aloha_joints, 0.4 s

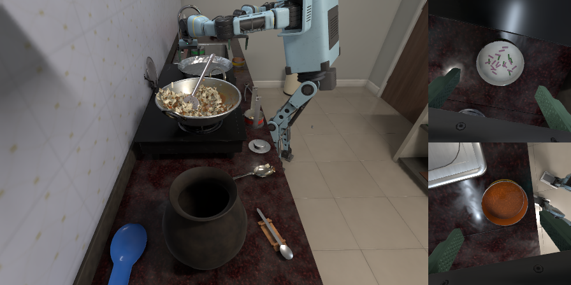R joints 94 7 -85 88 -104 93 -44, 447 35 933, 1 1 -100, -83 -56 -1, 110. L joints 97 44 -83 61 -97 86 -39, 597 403 927, 0 1 -100, 83 56 0, 109. Torso joints 471. Base. Camera -390 1576 1453, 44 -65 -62, -83 -56 -1
[1.692, 0.765, -1.451, 1.060, -1.690, 1.493, -0.688, 0.99, 1.641, 0.125, -1.478, 1.540, -1.821, 1.616, -0.773, 1.00, 0.471, 0.000, 0.000, 0.000]

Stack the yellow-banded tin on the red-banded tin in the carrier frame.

[1.612, 0.738, -1.461, 1.005, -1.707, 1.401, -0.712, 0.99, 1.565, 0.142, -1.539, 1.537, -1.893, 1.538, -0.776, 1.00, 0.470, 0.000, 0.000, 0.000]
